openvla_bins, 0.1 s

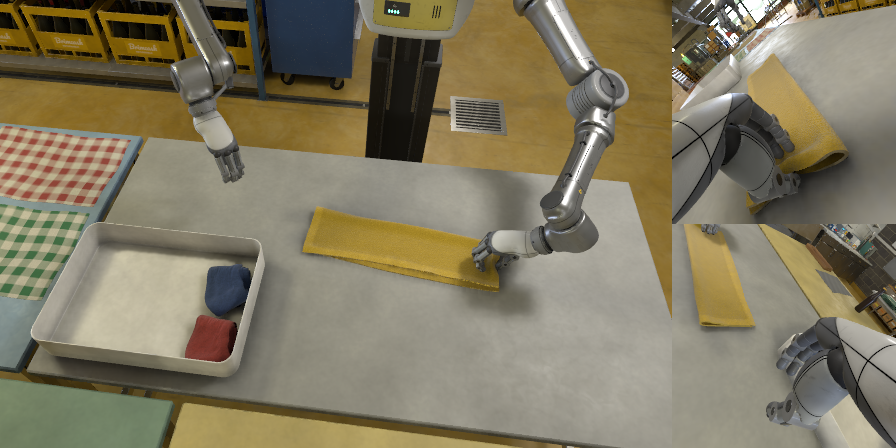R -261 -141 1254, -1 62 79, 52 68 -53, 44, tips 14 20 134, 24 81 136, 6 81 135, -12 81 131. L 384 93 1262, -14 59 80, 96 28 -3, 27, tips 15 -26 134, 25 -69 136, 7 -69 135, -11 -66 132. Base. Camera 1065, 1 -62 -79

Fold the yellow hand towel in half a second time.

128 128 128 128 128 128 108 128 128 128 128 128 128 128 128 128 128 128 128 127 128 128 128 128 128 45 128 128 128 128 128 128 128 129 128 128 130 128 128 128 128
